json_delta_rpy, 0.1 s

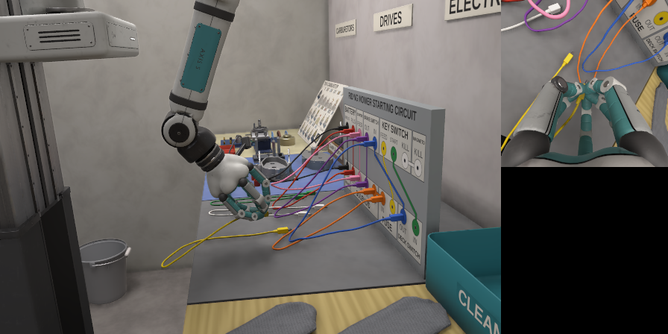R 434 -44 85, 61 10 -79, -8 -98 -19, 5, tips 0 -10 142, 9 -3 142, 5 7 142, -5 13 144, -12 -8 144. Base. Camera 375 -941 416, 4 97 -25, 100 -6 -6

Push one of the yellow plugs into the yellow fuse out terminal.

{"arm": {"position": {"x": 5.1, "y": -15.4, "z": 15.4}, "rotation": {"roll": -0.1, "pitch": -0.4, "yaw": -0.6}, "grip": 0.00}}
